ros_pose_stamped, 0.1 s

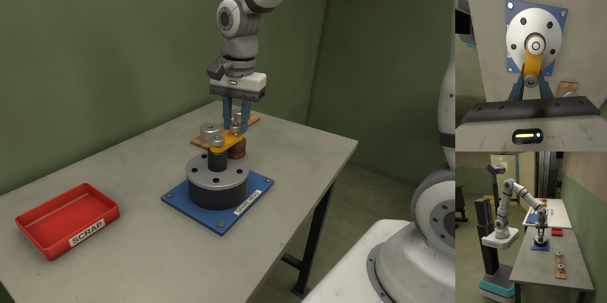R 486 0 158, 1 -1 -100, 91 41 1, 29. Base. Camera 73 395 432, 64 -57 -52, -66 -75 2
pose: {position: {x: 0.4864, y: 0.0000, z: 0.1583}, orientation: {x: 0.544, y: 0.839, z: 0.000, w: 0.005}}
gripper: {position: 0.0293}
base: {forward: 0.0000, left: 0.0000, turn_left: 0.000}

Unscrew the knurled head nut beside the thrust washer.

pose: {position: {x: 0.4855, y: 0.0011, z: 0.1589}, orientation: {x: 0.311, y: 0.950, z: 0.000, w: 0.006}}
gripper: {position: 0.0244}
